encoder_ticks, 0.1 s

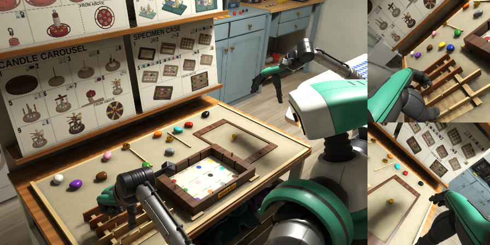R joints 145 73 -83 120 91 -92 47, 497 -255 185, 2 1 -100, 100 1 2, 96, tips 15 -12 123, 21 106 124, 4 106 125, -13 107 122, -28 104 102. L joints 74 111 -40 118 103 -60 9, 482 430 69, -1 0 -100, -100 9 1, 52, tips 15 -13 124, 24 -78 125, 6 -81 125, -10 -40 67, -21 -39 59. Torso joints 80. Base. Camera -51 763 709, 60 -62 -50, -72 -70 1
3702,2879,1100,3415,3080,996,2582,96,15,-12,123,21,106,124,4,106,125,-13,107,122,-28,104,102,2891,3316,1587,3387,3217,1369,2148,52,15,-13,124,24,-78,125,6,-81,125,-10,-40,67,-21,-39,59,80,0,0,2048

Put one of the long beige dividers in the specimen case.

3702,2879,1100,3415,3079,997,2582,96,15,-12,123,21,106,124,4,106,125,-13,107,122,-28,104,102,2891,3318,1584,3391,3215,1374,2150,33,15,-23,124,24,-66,125,7,-69,125,-10,-40,66,-21,-39,59,80,0,0,2048
